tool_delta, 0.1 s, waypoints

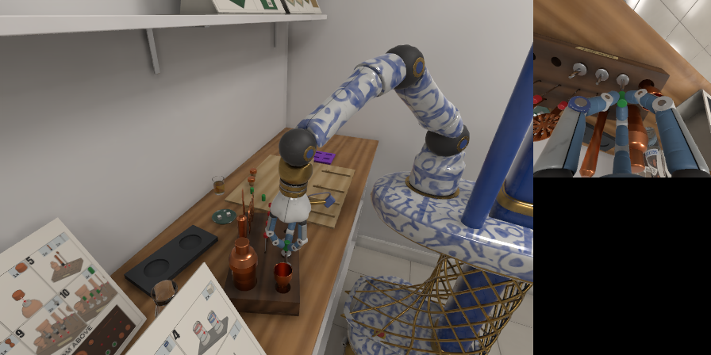R 44 477 522, -6 100 1, -34 -1 -94, 10, tips 0 -13 146, 12 6 146, -11 6 145. Base. Camera 616, -1 49 87, 100 1 0

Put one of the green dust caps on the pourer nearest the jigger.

R501500509500504500490t500507497i491495496m509495495 B500500500
